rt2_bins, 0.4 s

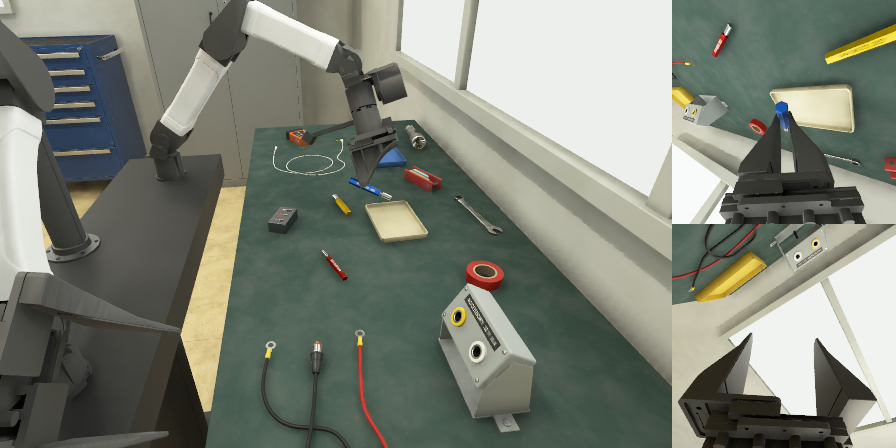R 237 -426 192, 99 -1 -16, 10 79 60, 75. L 500 111 97, 19 -53 -83, 25 84 -48, 11. Camera 358 -657 467, 9 85 -52, 99 -12 -2

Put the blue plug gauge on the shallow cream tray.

0 128 128 128 128 128 128 0 156 128 124 146 80 95 252
